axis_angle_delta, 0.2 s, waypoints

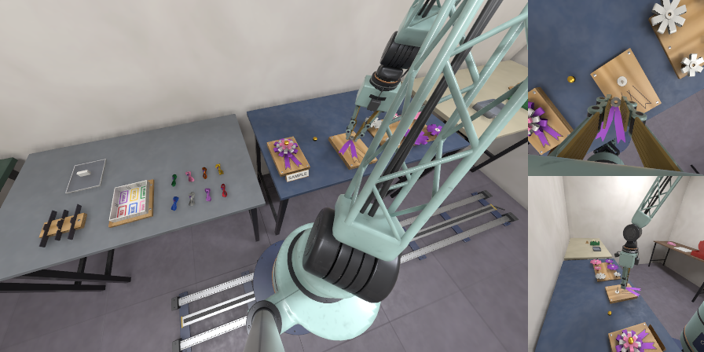R 398 -452 110, -1 1 -100, -75 -66 0, 23. Base. Camera 42 179 689, 49 -24 -84, -44 -90 0

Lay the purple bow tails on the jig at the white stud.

position: 0.9 -1.9 0.0; rotation: -0.01 -0.03 1.00 17.0; gripper: 1.7
